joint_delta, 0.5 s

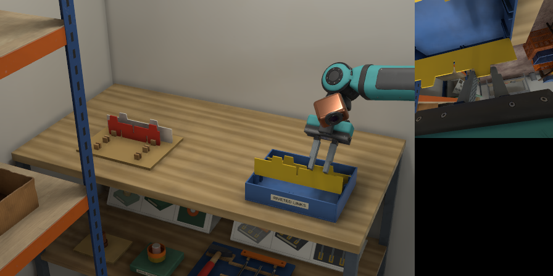R joints 15 -1 105 40 87 -109, 629 -8 123, 4 65 -76, -100 5 -1, 27. Camera 313 1312 944, 37 -79 -48, -91 -42 -2

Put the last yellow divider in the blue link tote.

R500503513501488489491
